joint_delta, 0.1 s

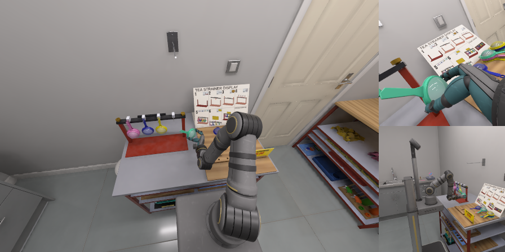R joints 20 47 23 136 -1 -82 64, 515 58 939, 78 59 -20, 61 -79 5, 67, tips 12 -2 105, 17 79 107, 4 76 106. Torso joints 581. Base. Head -8 47. Camera 19 148 1553, 67 -9 -73, -14 -99 0

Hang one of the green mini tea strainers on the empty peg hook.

R466576680496771367566485t501509501i500501500m499495499 B500500500
